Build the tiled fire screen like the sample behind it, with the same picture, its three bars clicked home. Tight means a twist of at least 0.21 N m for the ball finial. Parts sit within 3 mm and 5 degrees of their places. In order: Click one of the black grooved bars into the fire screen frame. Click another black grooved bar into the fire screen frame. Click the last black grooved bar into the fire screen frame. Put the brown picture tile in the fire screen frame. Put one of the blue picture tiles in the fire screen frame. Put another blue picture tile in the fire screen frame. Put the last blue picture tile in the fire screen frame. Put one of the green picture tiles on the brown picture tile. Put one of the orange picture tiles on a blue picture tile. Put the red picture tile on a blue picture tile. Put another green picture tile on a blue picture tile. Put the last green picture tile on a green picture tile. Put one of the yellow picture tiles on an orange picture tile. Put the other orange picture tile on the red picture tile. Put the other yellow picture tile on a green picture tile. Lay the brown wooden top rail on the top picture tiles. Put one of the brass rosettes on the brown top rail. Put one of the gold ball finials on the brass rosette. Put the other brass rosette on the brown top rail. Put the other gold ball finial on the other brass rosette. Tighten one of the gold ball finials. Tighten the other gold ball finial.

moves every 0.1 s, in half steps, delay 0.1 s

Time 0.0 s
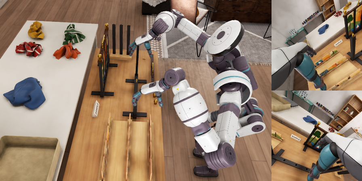C543 R525766635500600500401500511119t521486652i530630654m506630655e594746734 L532757505500600500599500489119t522514652i530370654m506370654e618769430

hold
R500496500 L500498500
R500488500e492510494 L500490500e494498502
R502478500e488514493 L502478500e492492504
R502470500e489508491 L502468500e492484506
R502460500e491492491 L500460500e492474506
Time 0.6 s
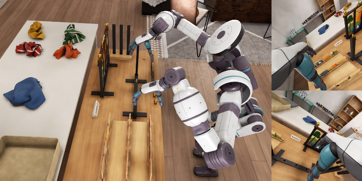C543 R526764635500600500401500511119t521486652i530630654m506630655e592747733 L532755505500600500599500489119t522514652i530370654m506370654e617768430

R502454500e493484488 L502452500e492466506
R500446498e493476486 L500444500e489462509
R500438500e491472485 L500436500500500502500e483462511
R498440500e493470486 L500440500e483464511
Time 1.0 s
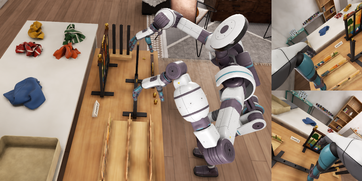C543 R526754635499600500401499511119t521486652i530630654m506630655e591744731 L532745505500600501599500489119t522514652i530370654m506370654e615762432

R500446500500500502500e497470490 L500448500e490464507
R500452500e500470492 L500454500e494460506
R502452500e500468492 L500452500e496458504
R500452500e500466492 L500450500e494458506
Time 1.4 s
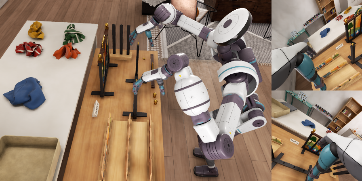C543 R526742635499600500401499511119t521486652i530630654m506630655e590738729 L532734505500600501599500489119t522514652i530370654m506370654e613754433

R500450500e500464492 L500450500e496458504
R500454500e500464492 L500452500e496460504
R500460500e502468494 L502460500e500464504
R500458500e502466494 L502458500e500462504
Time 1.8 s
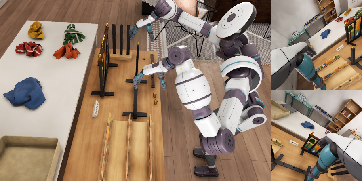C543 R526733635499600500401499511119t521486652i530630654m506630655e590731727 L532724505500600501599501489119t522514652i530370654m506370654e612746434

R500456500e504464494 L500456500e502460502
R502456500e504464494 L500456500e502458502
R502458500e504466494 L500458500500500502500e504460502
R500460500e504468494 L502460500e504462502
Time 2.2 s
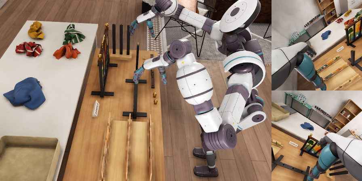C543 R526724635499600500401499511119t521486652i530630654m506630655e591724726 L532716505500600501599501489119t522514652i530370654m506370654e612738435

R500464500e506470494 L502462500e504466504
R500458500e508464494 L500458500e504460504
R500452500500500502500e509460491 L500452500e504454504
R502452500e509460491 L502452500e506452504
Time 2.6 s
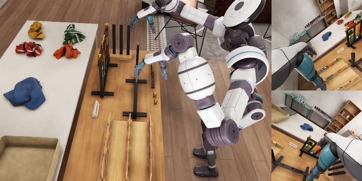C543 R526716635499600500401499511119t521486652i530630654m506630655e592717725 L533707505499600501599501489119t522514652i530370654m506370654e612730436

R502458500e511464491 L502458500e508456504
R500460500e513464491 L500460500e510456503
R500462500e513466489 L498462500e508458506
R498468500e515472487 L498466500e508460506
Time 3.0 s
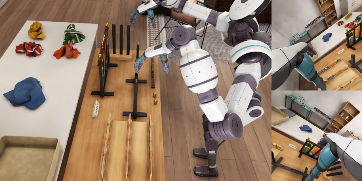C543 R526707635498600500401498511119t521486652i530630654m506630655e594710723 L533698505499600501599501489119t522514652i530370654m506370654e614721437

R498480500500500498500e517478489 L498476500500500498500e514464505
R496490500e517488487 L496486500e514472505
R496502500500500498500e507504488 L494500500500500498500e506490506
R496510500e498514492 L496508500
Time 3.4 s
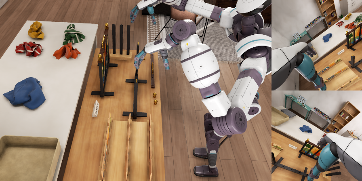C543 R526701635499600500401499511119t521486652i530630654m506630655e597705721 L532693505500600501599500489119t522514652i530370654m506370654e616714438

Re494512496 L496506500
hold
hold
hold
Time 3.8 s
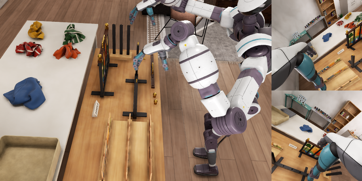C543 R525703635500600500401500511119t521486652i530630654m506630655e597707720 L531695505501600501599499489119t522514652i530370654m506370654e616714438

B500499500
B502495502
B505489504
B509481507
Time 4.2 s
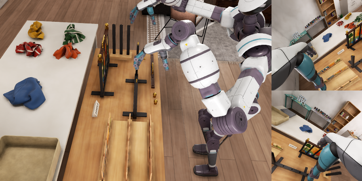C543 R525703635499600500401499511119t521486652i530630654m506630655e597707720 L532694505500600501599500489119t522514652i530370654m506370654e616714439

R498500506 B513474508
B515469510
B517466511
B518464512
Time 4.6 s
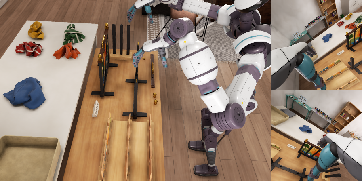C543 R521703641499600501400499509119t521486652i530630654m506630655e591707728 L530694512500600501600500491119t522514652i530370654m506370654e616714447

B518463512
B516465512
B515469511
B513474509
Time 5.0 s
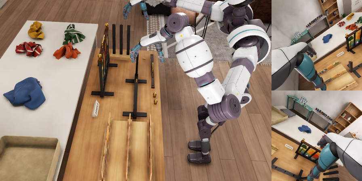C543 R514703651499600500400499505119t521486652i530630654m506630655e581707739 L527694522500600501600500494119t522514652i530370654m506370654e615714459

B510480507
B506487504
hold
hold
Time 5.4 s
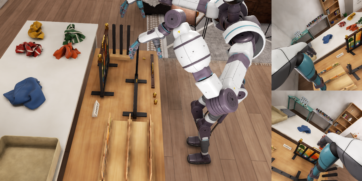C543 R509703657500600500400500503119t521486652i530630654m506630655e574707746 L525694528500600500600500497119t522514652i530370654m506370654e615714467

hold
hold
hold
hold
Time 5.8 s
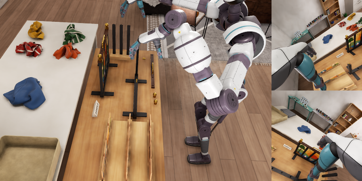C543 R510703656499600500400499503119t521486652i530630654m506630655e574707746 L526694527500600501600500496119t522514652i530370654m506370654e615714467

R496510518500506500500t500501501i500499501m500498500e512488518 L500522506500504500500t500499500i500501500m500502500
R497520534500514500500t500505501i500495501m500495500e525474538 L502548506500508500500t500495501i500505501m500505500
R497536556500526500500t500508501i500492501m500492500e541464557 L506580508500514500500t500492501i500508501m500508500
R495546574500532500500t500510501i500491500m500490500e543482557 L508598512500518500500t500490501i500509501m500510500
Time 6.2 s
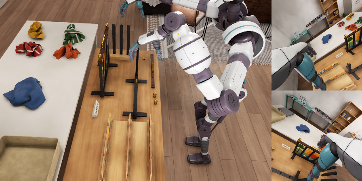C543 R509705659500600500400500507119t521488652i530626655m506628654e577705750 L526699528500600500600500494119t522512652i530373654m506372654e617716466

R491554588500538500500t500512501i500495499m500489500e543500555 L506612514500520500500t500490500i500510500m500511500
R491560592498538500500i500497498m500489500e545498553 L504620516500520500500t500490500i500510500m500511500
R489556592500540500500i500496499m500489500e545496549 L502618516500520500500t499490500i500510500m500511500
R489554590500540500500t500501498i500493499m500489500e541504541 L506614516500520500500t500489500i500510500m500511500
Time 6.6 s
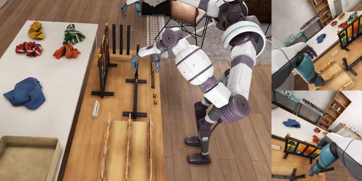C543 R508716675500600500405500531092t521502655i530616655m506615654e586703761 L527720531501600500598499481093t522499653i530386655m506385654e630720461

R491560590500540500500t500505499i500491500m500489500 L506616514500520500500t500489500i500511500m500511500
R491562590500538500500t500508500i500490500m500489500 L506620514500520500500t500489500i500511500m500511500
R491558590502538500500t500510500i500490500m500490500 L504620516502520500500t500490500i500510500m500511500
R491558590502540500500t500511500i500489500m500490500 L504618514502520500500t500491500i500510500m500511500
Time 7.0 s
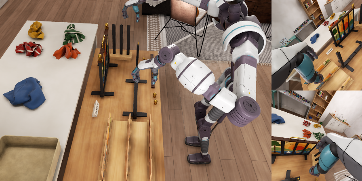C543 R506727693500600499417500556076t521507653i530606655m506601655e594706768 L528744534501600499594499467066t521485653i530400655m506399654e640720458

R491560590500540500500t500510500i500489500m500495500e526518522 L504618514500520500500t500491500i500511500m500511500
R489560592500540500500t500510500i500489500m500495500e528516522 L506618514500520500500t500491500i500511500m500510500
R491558590502538500500t500510500i500495500m500496500e524518518 L506620514500520500500t500491500i500506500m500505500
R491556590502538500500t500502500i500498500m500498500e522518514 L506616514500520502500t500490500i500506500m500505500
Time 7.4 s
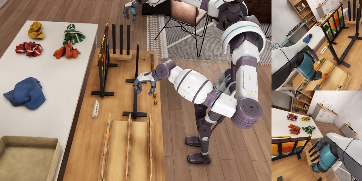C543 R504739712500600499436501577051t521520653i530592655m506591655e599710773 L530768537501600499589499454040t521474653i530413655m506413655e644723458

R491560588500538500500t501513498i500489498m500494499e520520512 L506620514500520500500t500498499i500504499m500502499
R491560590500540500500t500501500i500499500m500499500e518520510 L506618514500520500500t501487497i500513497m500507498
R491558592502540500500t500503500i500499500m500499500e514518508 L504616514500520500500t500499500i500502500m500502500
R491562590502540500500t499498501i500505501m500502501e510520504 L504610512500520500500t500499500i500501500m500500501
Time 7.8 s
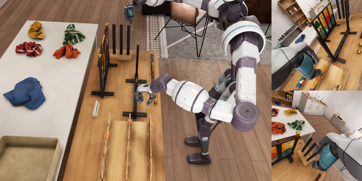C543 R503750730499600498458501591035t522530653i530583654m506586654e604714776 L531791540501600499582499442025t522465652i530422654m506419654e645731460

R489560590500540500500e508520502 L504586510500516500500t501489497i500506498m500504499
R489556590500538500500m500501500e506518500 L502556506500510500500t500501501i500497501m500500501
R491556588500536500500e504518500 L504532504500504500500t500496500i500501500m500502500
R493554580502534500500e500518498 Lt499507502i500494502m500498501
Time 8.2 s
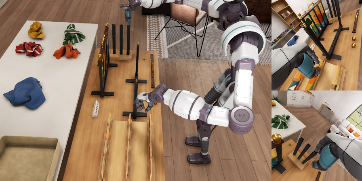C543 R501762748499600498485502599040t521528654i530588655m506588655e606718776 L532809542501600499575499433013t522457651i530426653m506422654e644740463

R495540562502528500500
R495526542502520500500
R498514520
hold
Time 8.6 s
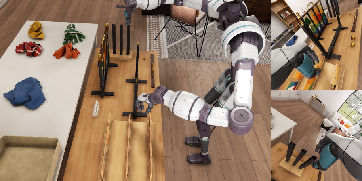C543 R500771761499600498505502600040t521528654i530588655m506588655e605721776 L532811542500600499574499433023t521464653i530420655m506420654e644740463

hold
hold
hold
hold
